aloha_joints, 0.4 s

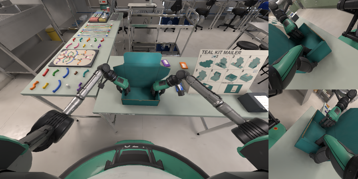R joints 30 42 -38 93 79 -70 -61, 444 -154 808, 1 0 -100, 10 100 0, 4, tips 15 35 123, 20 53 125, 5 54 125, -12 56 122, -28 57 109. L joints 34 19 -32 79 66 -87 -74, 464 74 806, 0 0 -100, 18 98 0, 3, tips 19 -40 123, 26 -59 125, 4 -57 124, -13 -55 122, -27 -56 109. Torso joints 298. Base. Head 0 50. Camera 107 0 1343, 59 0 -81, 0 -100 0
[0.601, 0.325, -0.551, 1.372, 1.145, -1.516, -1.289, 0.03, 0.019, -0.040, 0.123, 0.026, -0.059, 0.125, 0.004, -0.057, 0.124, -0.013, -0.055, 0.122, -0.027, -0.056, 0.109, 0.516, 0.726, -0.659, 1.623, 1.374, -1.220, -1.058, 0.04, 0.015, 0.035, 0.123, 0.020, 0.053, 0.125, 0.005, 0.054, 0.125, -0.012, 0.056, 0.122, -0.028, 0.057, 0.109, 0.298, 0.000, 0.000, 0.000, -0.001, 0.873]

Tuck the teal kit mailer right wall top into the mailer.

[0.572, 0.361, -0.535, 1.413, 1.161, -1.528, -1.297, 0.00, 0.017, -0.072, 0.105, 0.020, -0.038, 0.115, 0.004, -0.051, 0.121, -0.012, -0.051, 0.121, -0.027, -0.056, 0.109, 0.509, 0.718, -0.671, 1.653, 1.350, -1.211, -1.023, 0.00, 0.020, 0.069, 0.106, 0.020, 0.032, 0.115, 0.005, 0.044, 0.120, -0.011, 0.050, 0.119, -0.026, 0.054, 0.108, 0.298, 0.000, 0.000, 0.001, -0.001, 0.873]
